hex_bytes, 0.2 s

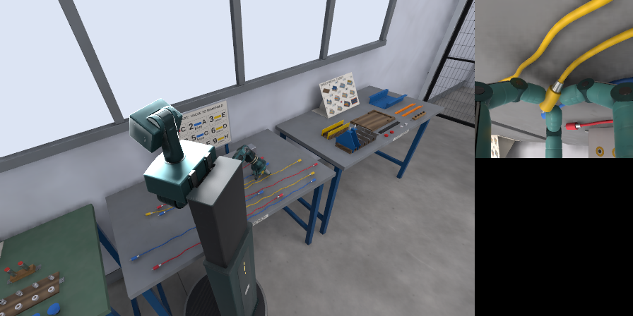R 86 1016 1136, 28 87 40, -73 -8 67, 17, tips 0 -19 136, 13 8 135, -14 8 136. Base. Camera 1030, -5 62 79, 100 8 0

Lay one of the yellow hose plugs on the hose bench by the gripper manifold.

8037F98187FA81F80CE708007CF81D8068158077E881F80E800800800
